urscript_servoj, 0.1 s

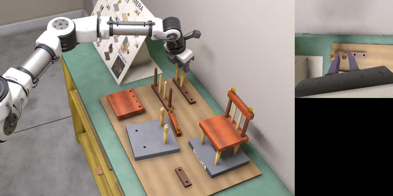R joints -48 98 95 70 -86 -70 -38, 932 160 124, 36 9 -93, 23 -97 0, 26. Torso joints 614. Base. Camera 323 -761 1020, 32 64 -70, 90 -43 2
servoj([-0.8375, 1.7093, 1.6643, 1.2293, -1.5022, -1.2279, -0.6588])
rq_move(195)
set_torso([0.614])
set_base([0.000, 0.000, 0.0000])

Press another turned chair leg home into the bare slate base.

servoj([-0.8231, 1.6855, 1.7051, 1.2093, -1.4938, -1.1823, -0.6592])
set_torso([0.613])
